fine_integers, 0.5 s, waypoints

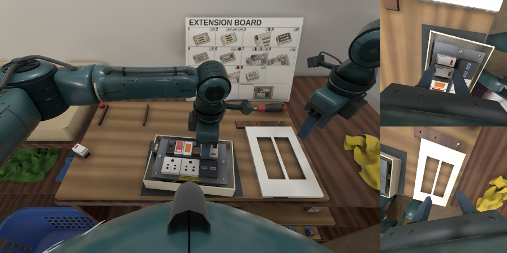R 400 -300 163, 0 -1 -100, 50 -87 1, 60. L 398 -44 92, 0 -1 -100, -99 11 0, 44. Base. Head 0 49. Camera 107 0 506, 66 0 -75, 0 -100 0
40045,-30006,16289,30306,8033,-34,5976,39848,-4354,9173,20998,-23352,121,4376,0,0,0,-38,8510

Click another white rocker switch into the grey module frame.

40076,-30034,16272,30307,8035,-35,5976,39867,-4357,9006,20993,-23356,126,3379,-2,-5,1,-55,8507
